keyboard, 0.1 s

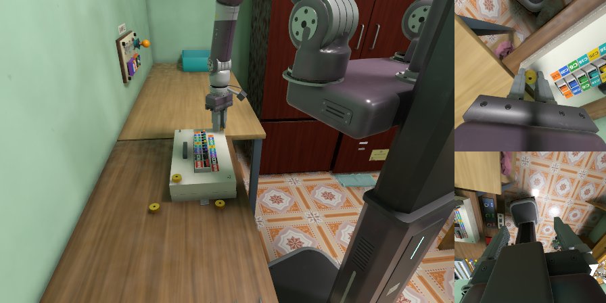R 337 132 1030, 0 100 0, 89 0 46, 94. L -21 426 884, 0 100 -1, -63 -1 -77, 23. Base. Camera 502, 1 52 86, 100 -2 0

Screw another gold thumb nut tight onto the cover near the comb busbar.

L> e12 x23
